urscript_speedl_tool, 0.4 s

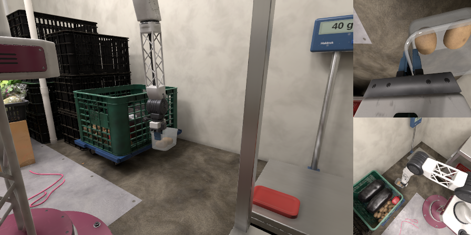R -109 413 1062, 0 100 0, 42 0 91, 7. Camera 643, 0 27 96, 100 1 0

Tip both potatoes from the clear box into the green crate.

speedl(in_tool([0.024, 0.022, -0.187, 0.00, 0.01, 0.73]), a=5)
rq_move(255)
